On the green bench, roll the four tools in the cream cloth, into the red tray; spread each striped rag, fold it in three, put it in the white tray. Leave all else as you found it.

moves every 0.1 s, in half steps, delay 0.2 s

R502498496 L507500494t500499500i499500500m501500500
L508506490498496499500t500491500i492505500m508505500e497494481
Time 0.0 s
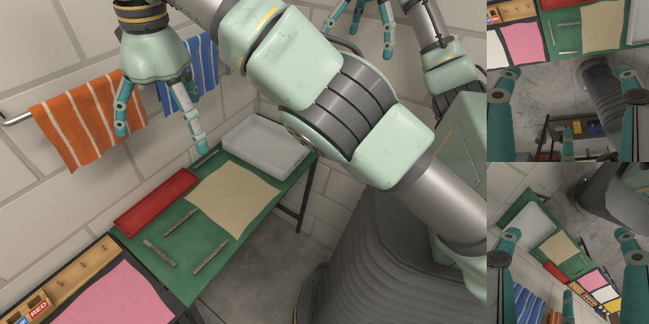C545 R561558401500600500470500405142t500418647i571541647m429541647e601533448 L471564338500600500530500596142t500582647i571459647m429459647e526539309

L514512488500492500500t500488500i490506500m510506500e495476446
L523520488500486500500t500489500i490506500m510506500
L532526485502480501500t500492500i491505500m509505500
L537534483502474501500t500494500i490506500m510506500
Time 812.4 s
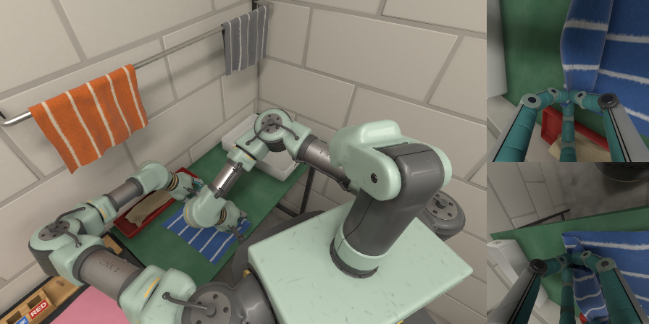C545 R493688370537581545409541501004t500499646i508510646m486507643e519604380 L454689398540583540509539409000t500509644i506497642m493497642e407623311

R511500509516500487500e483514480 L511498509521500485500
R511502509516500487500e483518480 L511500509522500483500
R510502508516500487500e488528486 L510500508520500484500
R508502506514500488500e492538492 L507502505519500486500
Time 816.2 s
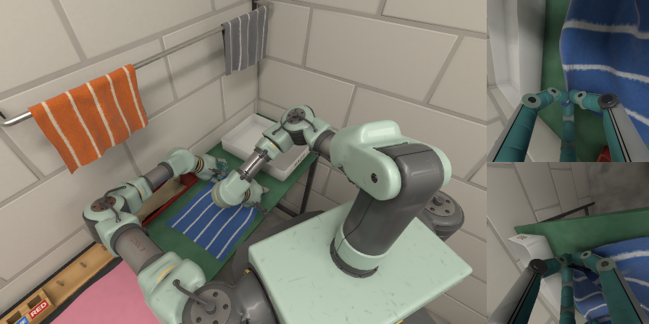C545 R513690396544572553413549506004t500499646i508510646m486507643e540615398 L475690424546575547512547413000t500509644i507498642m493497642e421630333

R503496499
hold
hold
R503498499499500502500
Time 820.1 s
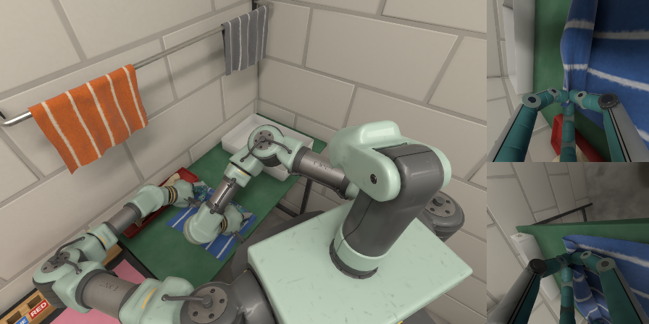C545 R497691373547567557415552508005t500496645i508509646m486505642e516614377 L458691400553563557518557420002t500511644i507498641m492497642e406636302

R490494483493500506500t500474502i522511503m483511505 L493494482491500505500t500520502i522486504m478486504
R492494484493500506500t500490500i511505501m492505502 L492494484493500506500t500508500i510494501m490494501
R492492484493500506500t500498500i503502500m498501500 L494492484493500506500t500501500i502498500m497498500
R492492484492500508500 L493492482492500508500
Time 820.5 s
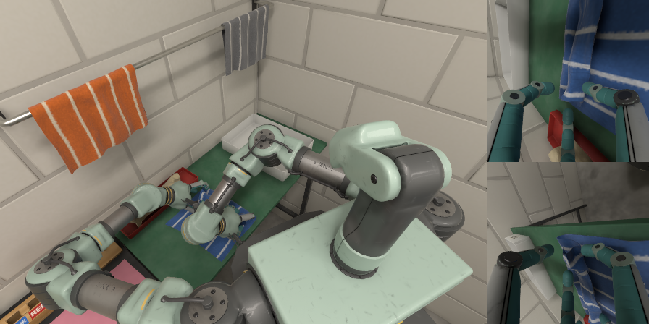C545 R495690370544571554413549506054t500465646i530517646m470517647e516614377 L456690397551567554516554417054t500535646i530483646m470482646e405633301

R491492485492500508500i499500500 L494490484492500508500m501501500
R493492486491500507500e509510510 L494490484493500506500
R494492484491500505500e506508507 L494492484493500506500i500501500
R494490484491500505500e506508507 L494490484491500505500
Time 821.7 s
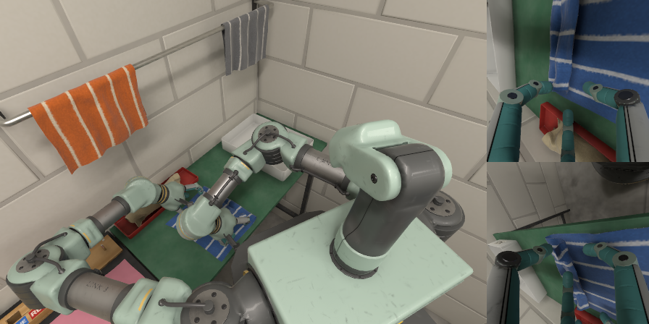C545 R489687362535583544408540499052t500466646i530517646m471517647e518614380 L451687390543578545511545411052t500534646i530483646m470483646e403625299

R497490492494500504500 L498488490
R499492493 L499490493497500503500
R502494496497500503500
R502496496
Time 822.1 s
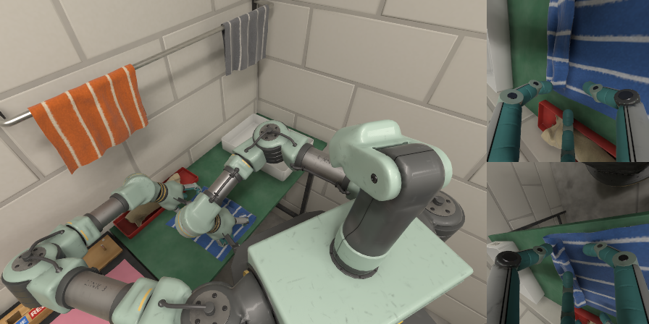C545 R488686361534585541407538498052t500466646i530517646m471517647e519613380 L450686388541581543510542410052t500534646i530483646m470483646e402623298

hold
hold
R502498496500498500500t500504500i496498500m504497500 L502498496499506502500t500495500i496502500m504502500
R500498496497494501500 L500496496500512504500
R497498492494488500500t500504500m504497500 L497496492501520507500
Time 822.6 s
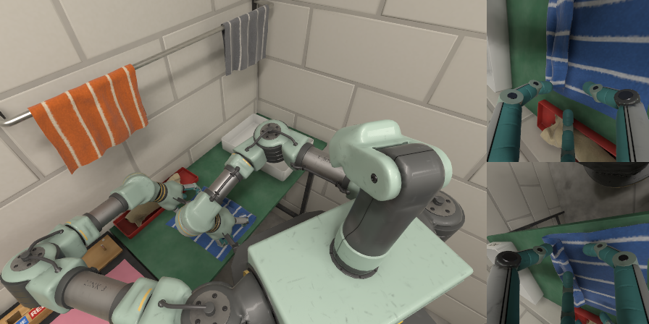C545 R488686360533586540407537498052t500466646i530517646m471517647e519613381 L450686388541581542510542410052t500534646i530483646m471483646e402622298

R495496491491484501500t500504500i496498500m504498500 L496496490502526512500t500495500i496502500m504502500
R494496489491480501500t500504500i497498500m504498500e510528508 L494496489501532513500i496502500
R492498488490478502500t500504500i497498500m504498500e510530508 L493496486503536514500t500496500m504502500
R492498488488476502500t500504500i497498500m504498500 L492496488503538514500t500495500i496502500m504502500
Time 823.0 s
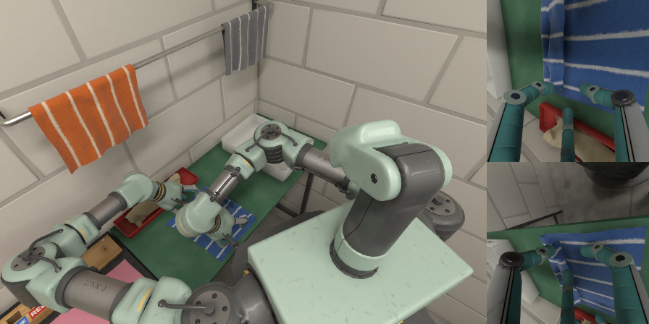C545 R487686359530587539408537490041t500471646i525515646m475514647e520615381 L449686386542583537497542409041t500527646i525486646m475486646e402622299

R492498488488476502500t500504500i497498500m504498500 L493498486503538514500i496502500
R492496488488476502500t500504500i497498500m504498500 L493498486502538516500t500496500m503502500
R494498489488476502500t500504500i496498500m504498500 L492496488502538516500t500496500i496502500m503502500
R494498489488476502500t500504500i496498500m504497500 L494496489502538516500t500496500i496502500m503502500
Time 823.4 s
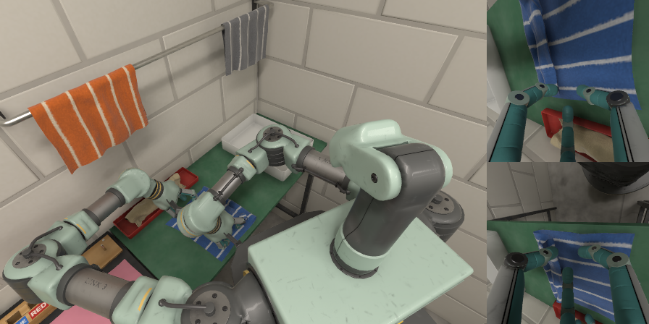C545 R485686357524590537410535475032t500476646i522513646m480512647e521619382 L447686384542586529474543413031t500522646i521488646m479488646e403622301

R495498491488478502500t500504500i496498500m504497500 L496498490502538516500t500496500i496502500m504502500
R493498491487478501500t500504500i496498500m505497500 L496498490502538516500t500496500i496502500m504502500
R495498491488476502500t500504500i496498500m505498500 L496498490502538516500t500496500i496502500m504502500
R495500491488476502500t500504500i496498500m505498500 L496498490502538516500t500496500i496502500m504502500
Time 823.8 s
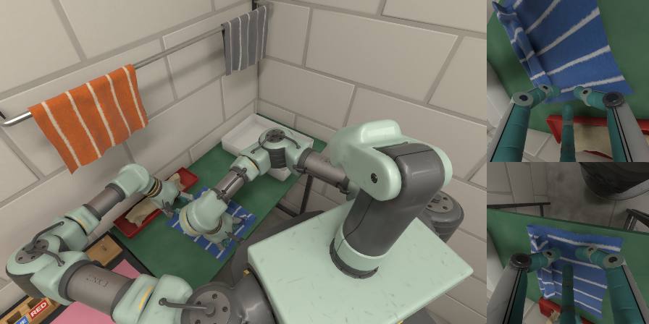C545 R483686355518592533414532460022t500481646i517510646m484509647e523623384 L445686382540589521451540423022t500518646i517490646m483490646e404621303

R495500491488476502500t500504500i496498500m505497500e515540506 L498498490502538516500t500496500i496503500m504502500
R495500491488476502500t500504500i496498500m505497499 L497498492502538516500t500496500i496503500m504502500e506492518
R497500492488476502500t500504500i496497500m505497499 L497498492503538514500t500496500i496503500m504502500
R497500492488476502500t500504500i496497500m505497500 L497498492503538514500t500495500i496502500m504503500
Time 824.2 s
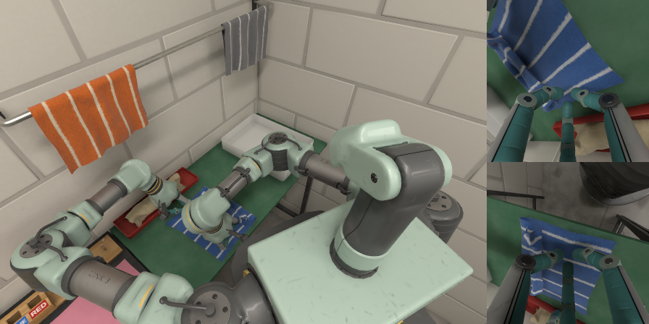C545 R482686354513595529421528446012t500486646i513508646m490506647e525629385 L444686380535593514431536437012t500513646i512493647m487492646e404620306

R498500495488478502500t500504500i496497500 L498500490500538515500t500495500i496502500m504503500
R497500492487478501500t500504500i496498500m503498500 L499500493502538516500t500495500i496502500m504503500
R498500495488478502500t500504500i496498500e515520506 L499500493502538516500t500496500i496503500m504502500
R498502495488476502500t500505500i495497500 L500502494502538516500i495503500m505503500
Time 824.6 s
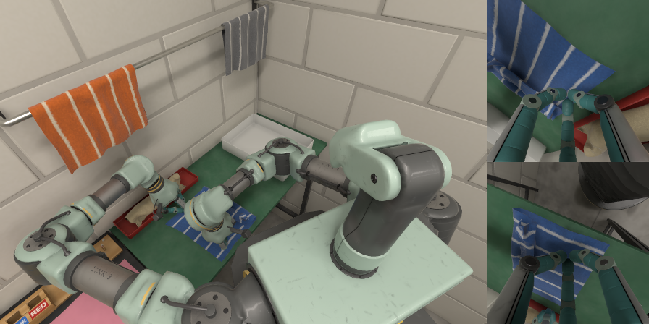C545 R481687353509597524429523434002t500490646i509505647m494503647e528634386 L443687379530595507416530455002t500507647i508495647m491495647e405619308

R498502495488476502500t500502499i497498498m504498498 L500502494502538516500t500497498i496503498m503502498
R498502495488476502500t500504498i494497497m507496497 L500502494502538516500t500494497i494504496m506504496
R500502496487476501500t500505497i494497496 L500502496503538514500i494504496m506504496
R499502497488476502500t500505498i494497497 L500502496502538516500
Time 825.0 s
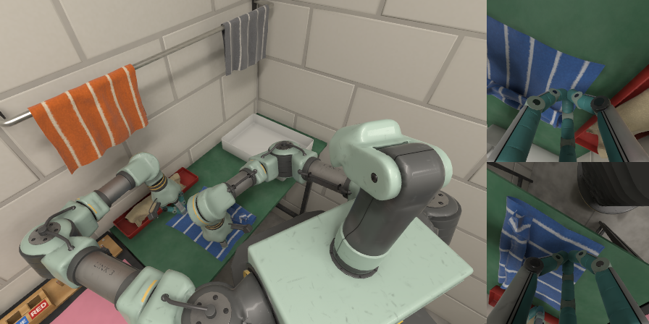C545 R480688352505598517439517423000t500492647i507504647m494504648e530638386 L442688378522598503406522475000t500507647i507496648m493496647e406619311

R501504498488476502500 L502502496502538516500i494504497
R501504498488476502500m506496496e517530501 L504502495502538516500
R503504497488476502500e517522505 L502504496502538516500
R501504498488478503500 L502504496503538514500m506503497
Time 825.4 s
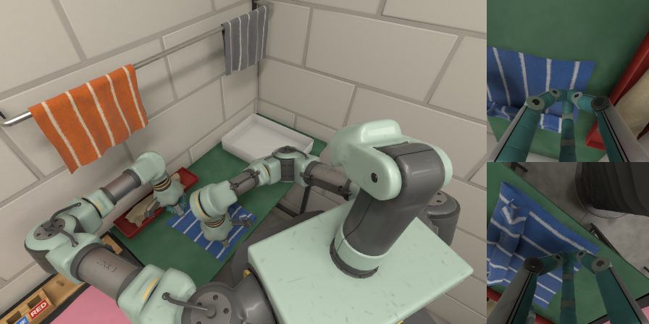C545 R479689351503599511450511414000t500492647i507504647m495504648e533643386 L441688377513599500401513498000t500506647i507496647m493496647e407619313

R501506498488478502500 L503506497503538514500
R501506498488480502500 L503506497501534513500
R503510499491482501500 L503510497502530512500t500495497i494503496
R503522499493488501500t500504498 L503520497501518509500m505503497
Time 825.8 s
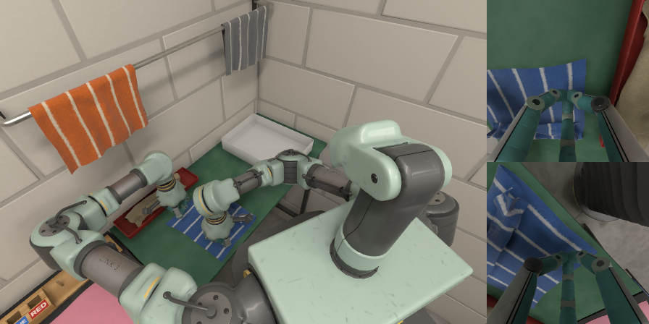C545 R479690351501600503464503407000t500492647i507504647m495504647e536647387 L441690377503600500403503523000t500506647i507495648m493495647e408620315

R503532499497494501500m506497497 L503532499500510504500t500496498i495503497
R503526499 L503526499t500496498
hold
Ri495497497
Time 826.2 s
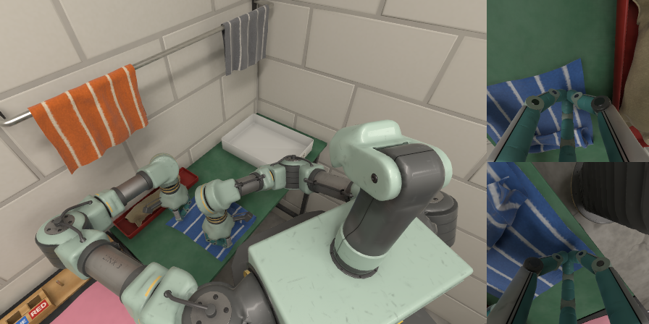C545 R479694351500600500469500405000t500492647i507504647m495504648e538653385 L441694377500600500405500532000t500506647i506495647m493495647e409623316

R503498499
hold
Rt500503498 L503498499
R503498499
R503500499 L503500499
L503500499i495503497
R503502499 L503500499
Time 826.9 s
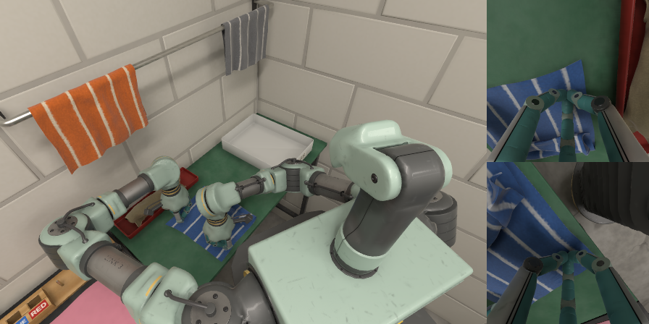C545 R479695351500600500469500405000t500492647i507504647m495504648e538653385 L441695377500600500405500532000t500506647i507495647m493495647e409623316

L503500499t500496498
R503502499m505497497 L503500499
R506500500500496500500m506496497 L502500494t500484491i481511487m519511487
R510502502500494500500t500515492i481489487m520488486 L502500490t500474482i469518472m531518473
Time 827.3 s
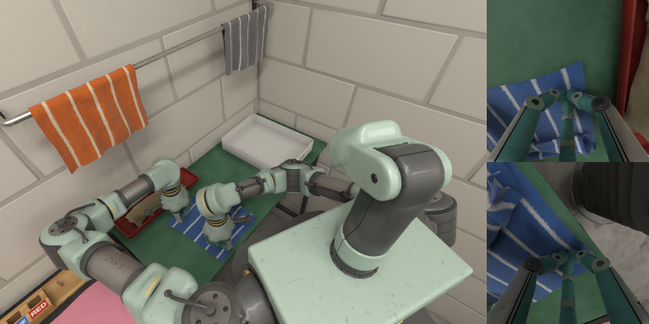C545 R479696351500600500469500405000t500492647i507504647m495503647e538654384 L441696377500600500405500532000t500506647i507495647m493495647e409623316

R517502505500488500500t500526482i469482472m532481470 L503500484500502500500t500468476i463522462m536521463
R520500509500484500500t500531476i464480462m537478460 L505500478500504500500
R526500511500480500500i464480463m537478460 L506502474500506500500m535522463
R528500512500476500500t500530477i464481464m537478461 L508502471500506500500
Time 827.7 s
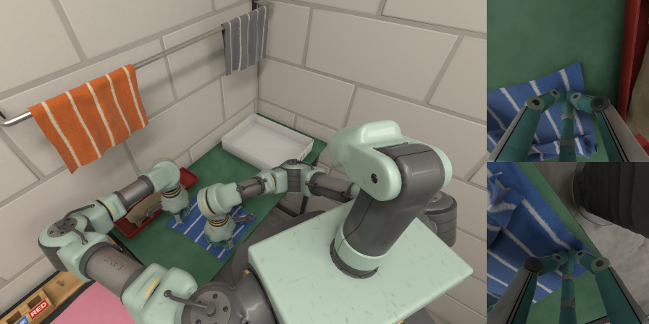C545 R480696352500600500473500404000t500493646i506502646m496503647e540654385 L441696375500600500405500532000t500504646i505495646m495496646e408624314

R529500512500476500500 L510502467500506500500
R529500514500474500500 L508500464500506500500
R529500514500474500500 L511500463500508500500
R529500514500474500500 L515500465500508500500
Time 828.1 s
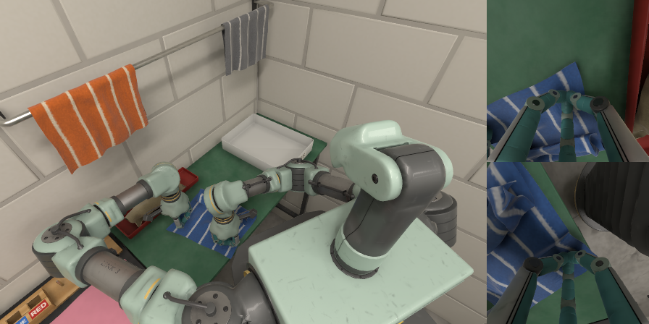C545 R484696354500600500487500401000t500494646i506502646m496503647e544655388 L442696371500600500406500535000t500504646i505495646m495496646e407624311

R528500516500476500500 L518500468500508500500
R529500519501476498500 L519500471500506500500
R529500523501476498500 L522500474500506500500
R529500525500474500500 L523500475500506500500
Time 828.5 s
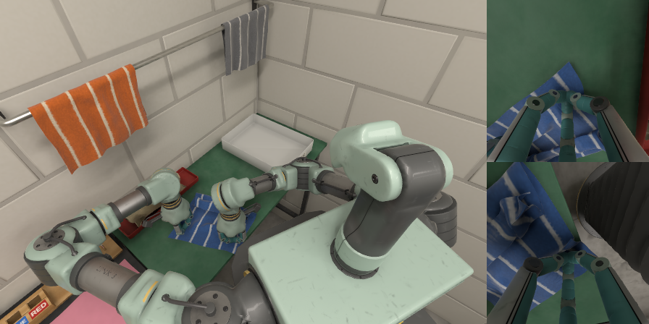C545 R489696356499600500501500400000t500494646i506502646m496503647e548656390 L444696365500600501408500540000t500504646i504495646m495496646e405624308

R527500529500474500500 L525500476500508500500
R527500529500474500500 L526500479500508500500
R528500531500476500500 L530500480497508501500
R529500530500476500500 L532500481497508501500
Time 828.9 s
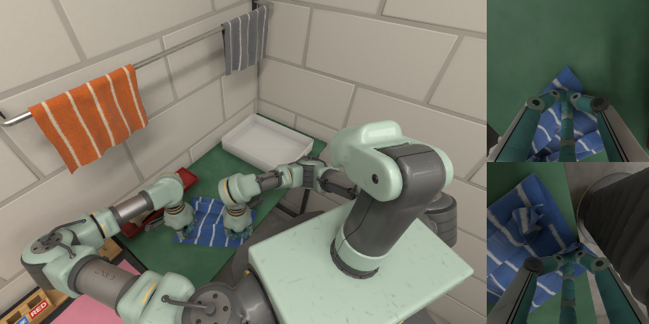C545 R494696361500600500518500402000t500494646i506502646m496503647e554657392 L448696361500600501410500544000t500504646i504495646m495496646e405624307

R531500530500476500500 L534500482500508500500
R528500531501474498500 L536500481500506500500
R528500531503474499500 L538500481500506500500
R528500531502474501500 L540500482500506500500
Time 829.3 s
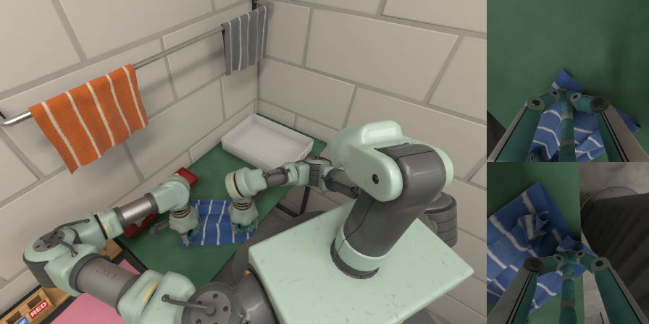C545 R498696366500600499532499405000t500494646i506502646m496503647e559658394 L453696358500600501412500548000t500504646i504495646m495496646e406624308

R528500531500476500500 L544500484500508500500
R528500531500476500500 L546500484500508500500
R528500531501476498500 L547500485498508499500
R528500531500474500500 L549500486500508500500
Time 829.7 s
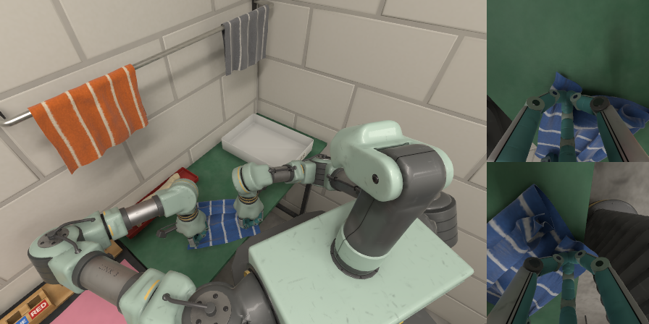C545 R502696372500600500546500411000t500494646i506502646m496503647e565659395 L460696355500600501414500551000t500504646i504495646m495496646e407625311

R528500531500474500500 L551500487500508500500
R529500530500474500500 L553500488500506500500
R529500530502476501500 L557500489500506500500
R528500531502476501500 L559500490500508500500
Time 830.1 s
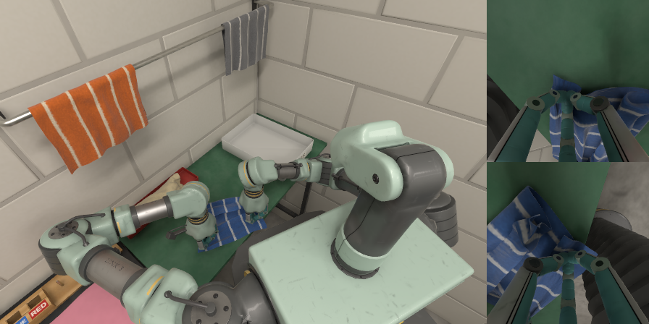C545 R506696376500600499557500418000t500494646i506502646m496503647e570661396 L467696353500600501416500555000t500504646i504495646m494496646e410625316

R528500531502476501500 L560500493500508500500
R528500531501474498500 L560500493498508499500
R527500529501476498500 L559500494498506499500
R523500527501478498500 L554500495500506500500
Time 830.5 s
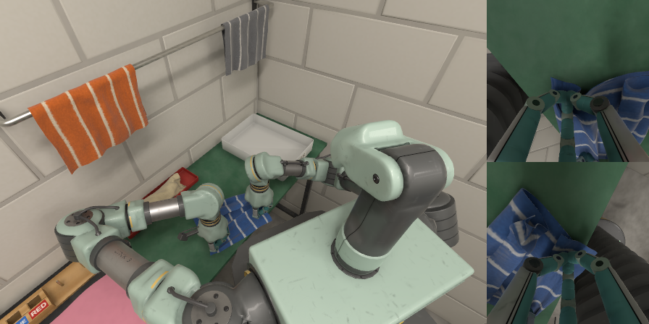C545 R510696381499600500569500427000t500494646i506502646m496503647e575662396 L477696351500600501419500558000t500504646i504495646m494496646e414626324

R519500521500484500500 L545500497
R515500517500488500500 L536500498500504500500
R511500511
hold
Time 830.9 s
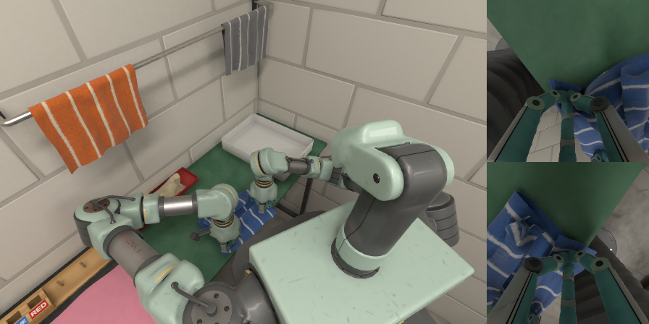C545 R514696386500600499577500437000t500494646i506502646m496503647e579662396 L485696351500600501421500561000t500504646i504495646m494496646e419626331

hold
hold
L503500497499494502500
L503500497499486502500
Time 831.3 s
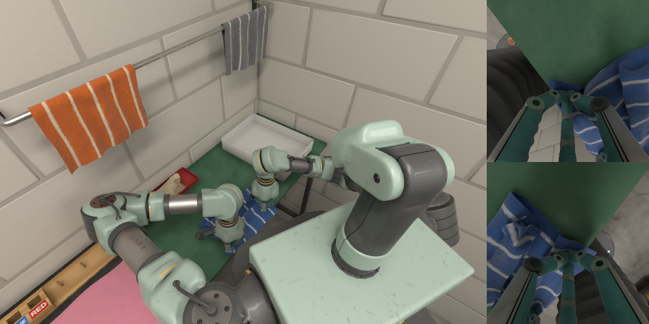C545 R515696386500600499578500438000t500494646i506502646m496503647e580662396 L487696351500600501421500561000t500504646i504495646m494496646e420626332

Re503496503 L502500496500476500500
R504500500 L502500496500470500500
Re504490506 L502500494500462500500
L502500494500456500500
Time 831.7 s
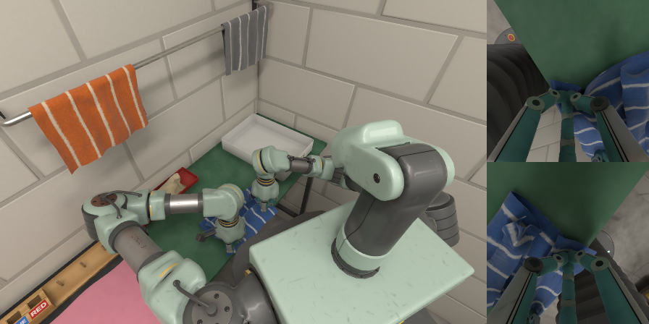C545 R515696386500600499578500438000t500494646i506502646m496503647e580661397 L487696351500600501415500552000t500504646i504495646m494496646e420626332

R503500499e504492506 L503500493500454500500
R504500500e504492506 L500500494500452500500
R505500498e506490507 L500500494500452500500
Re504490506 L500500494500452500500
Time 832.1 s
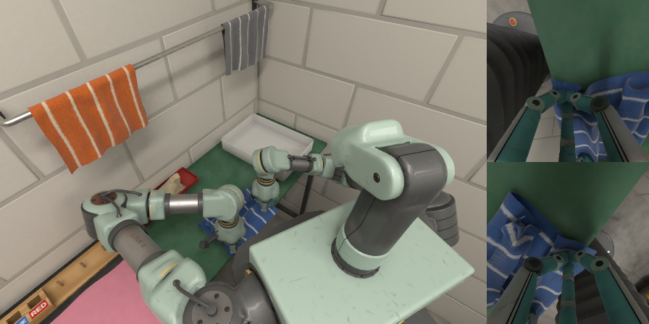C545 R515696386500600500578500438000t500494646i506502646m496503647e581660398 L487696350500600501404500528000t500504646i504495646m494496646e421624333

L500500494500454500500
R503500499e504492506 L502500494500454500500
Re503494503 L502500494500452500500
R505500498 L502500494500452500500
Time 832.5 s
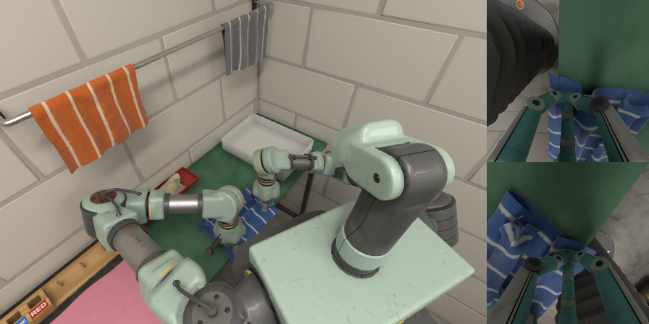C545 R516696386500600500578500438000t500494646i506502646m496503647e581658399 L487696349500600501400500498000t500504646i504495646m494496646e421623333

L500500494499452502500
L500500494499452502500
L501500492500452500500
R504500500 L503500493500454500500
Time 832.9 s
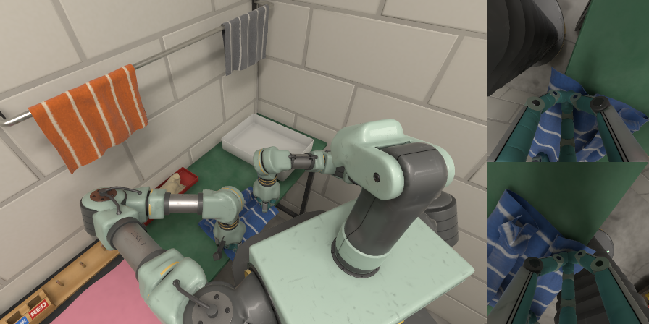C545 R516696386500600500578500438000t500494646i506502646m496503647e582657400 L487696349499600501404499473000t500504646i504495646m494496646e421622334

L501500492500456500500
L500500494498460499500
R503500499 L500500496498466499500
L502500496500474500500e501508498
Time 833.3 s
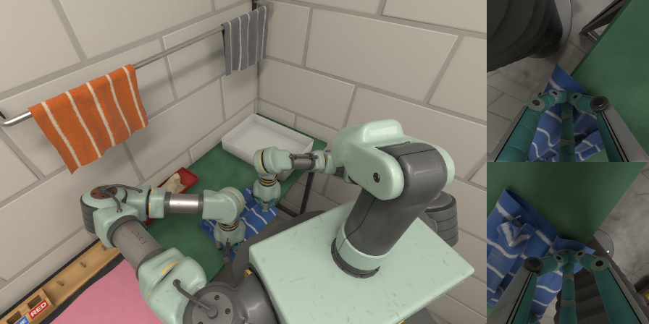C545 R516696386500600499578500438000t500494646i506502646m496503647e582657400 L487696348500600500415500447000t500504646i504495646m494496646e421621334

R503500499
L502500496500492500500
hold
hold
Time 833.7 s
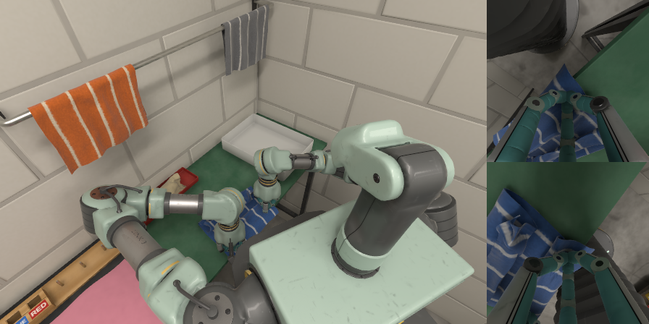C545 R516696386500600499578500438000t500494646i506502646m496503647e582657400 L487696348500600501420500440000t500503646i504495646m494496646e421621334

hold
hold
R502490501 L501480498
R502480501 L501462498499502502500
R503462499 L502452501500504504500
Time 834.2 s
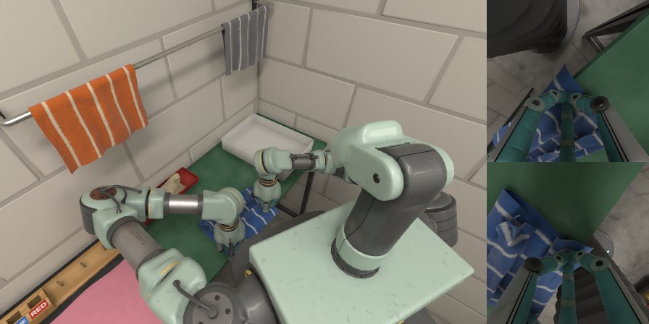C545 R516696386500600499578500438000t500494646i506502646m496503647e582657400 L487696347500600500420500439000t500504646i504495646m495496646e421621334

R502454496502500501500 L503456499501510507500
R501458498505502504500 L503470499503520512500
R501472498507504505500 L503482499505528515500
R503486499510506508500 L502492501505534519500
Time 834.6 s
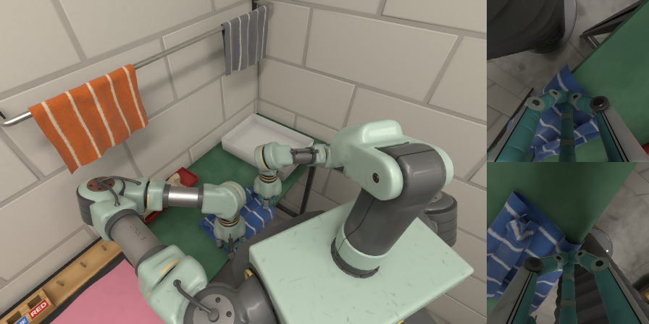C545 R517690386499600501578501438000t500494646i506502646m496503647e582650403 L487689348496600501417497444000t500504646i504495646m495496646e422613336

R503492499513508510500t500529478i465481465m536478462 L501496503504534521500t500471477i465522464m535521464
R503496497514508513500t500516488i476488479m524485477 L501496503504536521500t500484486i477515478m523514478
R503496497516510513500t500490498i504503496m496502495 L500496504504536521500t500512498i505499496m496498496
R503496499516510513500t500475501i525515501m474515500 L500496504505536519500t500530501i526486501m475486501
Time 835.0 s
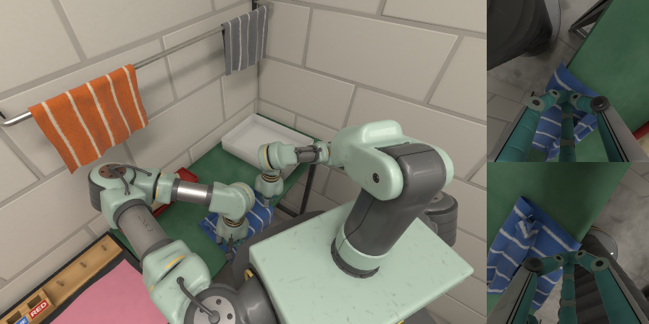C545 R517688386493599509575511434000t500493645i506502646m496503646e583650403 L486688349484598506408487464000t500505645i505496646m494496645e429609342

R503496499517510511500t500470502i527516502m471517502e510518491 L498498506504536521500t500528501i528484502m472483502e532496527
R502496501517510511500t500476502m475514503 L497498507505534519500t500525502m476486503
R503496499517510511500i511507501 L494498508506534522500t500511500
R504496502516510513500 L496498509507536520500i504498500m496498500
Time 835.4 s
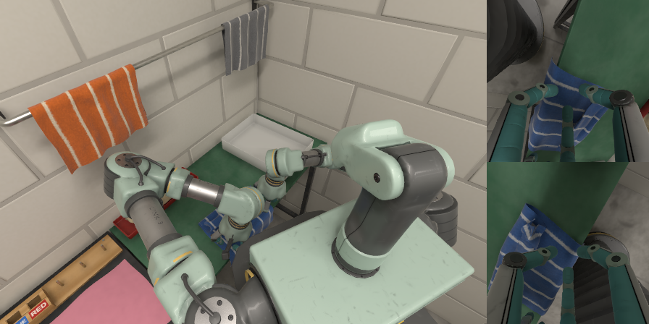C545 R517688387488598518570521432051t500466647i529516647m472517647e585652402 L486688350475596512404478481051t500533646i529483647m471483647e435607348

R504498502514510513500m499501500e513506499 L495496511506536522500m499500500
R506498502514510513500 L495496511504536521500
R504496502516508513500t500501500i499500500m501500500e512498503 L493498512504534521500
R506496502517508511500 L493498512505534519500t500499500i499501499m501501500
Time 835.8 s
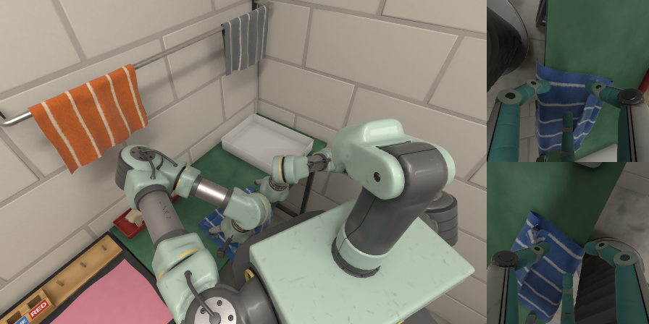C545 R517688388481594529563534430060t500462646i533518647m467519647e587653402 L484687353466591523406465503060t500538646i533481647m467481647e441606352

R503496503517510511500 L492498514505536519500
R503498503515510511500 L491498516505536519500i500501500e512506507
R503498503514510513500 L490498518506536522500e510510508
R505498504514510513500 L488500519506534522500
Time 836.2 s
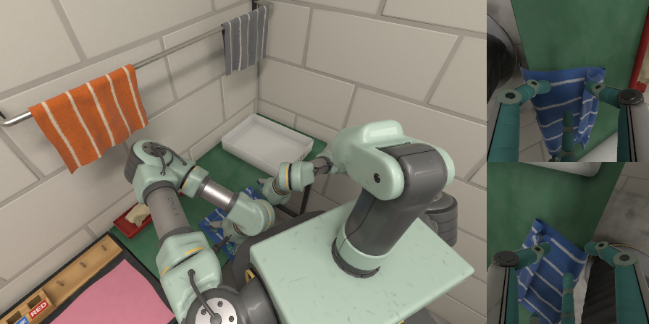C545 R518688389477590538557544431058t500463646i532518647m468519647e588653402 L483687355462587532413455519058t500537646i532482646m468482647e445606354

R507498505516510513500 L490500519506536522500
R507498505516510513500 L489500521505534519500
R505498504516508513500 L488500523505536519500
R504498506517510511500 L485500524504534521500
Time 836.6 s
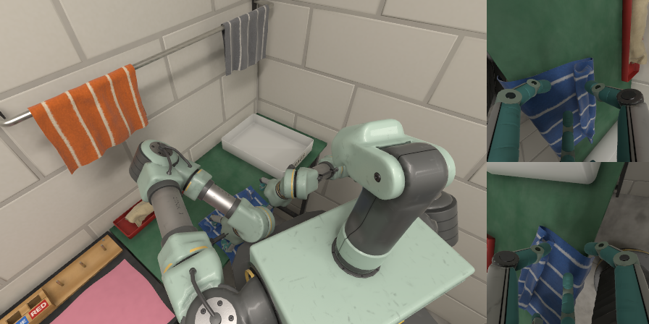C545 R519688390473584547549554432058t500463646i532518647m468519647e590656400 L481687360459581543425444535058t500537646i533482647m468482647e447607355

R504498506517510511500 L485500524504536521500
R506498507517510511500 L485498526506536522500
R506496507514510513500 L483496525507536520500e465522481
R506498507514510513500 L483496525507534520500
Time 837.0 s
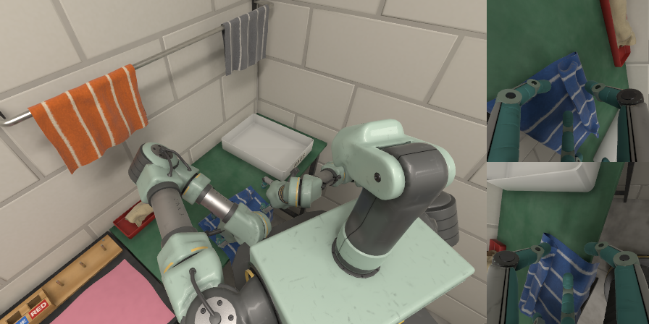C545 R519688392470577556541564435058t500463646i532518647m468519647e592660398 L478688365460575553441435548058t500537646i533482647m468482647e446609354

R505498509514510513500e515526480 L481498525505534519500
R505498509515508511500e514524482 L483498525505534519500e449532466
R506496507515508511500 L484498523504530517500e444540457
R505498504511506509500 L488498519505524515500e449540461
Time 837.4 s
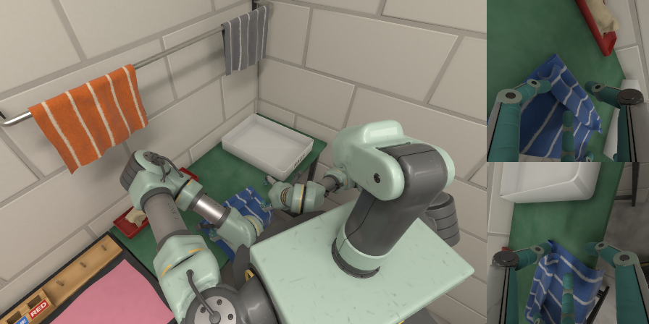C545 R520688395468570564533572438058t500463646i532518647m468519647e594664395 L475687370464568563460427556058t500537646i533482647m468482647e439613351

R504496502508504506500 L489498515504518510500e459526468
R502498501505502504500 Le474518478
L498498504501506503500
L503498499
